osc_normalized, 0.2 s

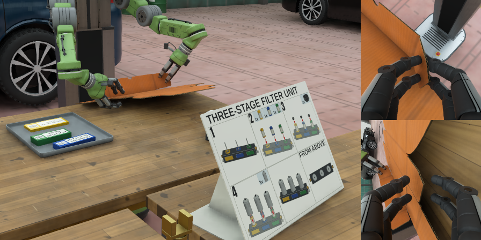R 542 -185 48, -16 81 -56, 40 -47 -79, 35, tips 19 -26 147, 18 25 147, -18 25 146, -18 -25 147. L 355 162 40, -36 -43 -83, -67 74 -9, 0, tips 18 8 146, 18 -5 146, -18 -6 146, -18 8 147. Base. Camera 2145 -1054 602, -76 56 -33, 58 81 3

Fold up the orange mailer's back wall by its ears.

[-0.002, 0.096, -0.002, 0.000, 0.000, 0.000, 0.45, 0.000, 0.000, 0.000, 0.000, 0.000, 0.000, 0.000, 0.000, 0.000, 0.000, 0.000, 0.000, 0.000, 0.000, 0.000, 0.000, 0.000, 0.000, 1.00, 0.000, 0.000, -0.006, 0.000, -0.006, 0.006, 0.000, -0.002, 0.007, 0.000, 0.000, 0.000, 0.000, 0.000, 0.000]
